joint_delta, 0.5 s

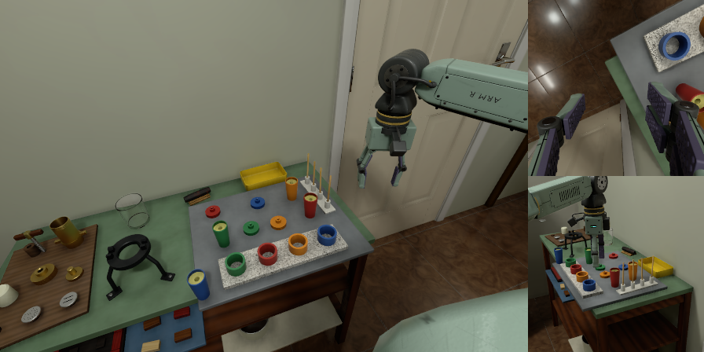R joints 63 111 -76 107 -66 97 -123, 671 -40 206, 0 0 -100, 16 99 0, 64. Torso joints 583. Base. Camera 184 201 596, 80 6 -60, 1 -100 -8

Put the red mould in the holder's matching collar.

R328500440431480472664491 T499 B500500500
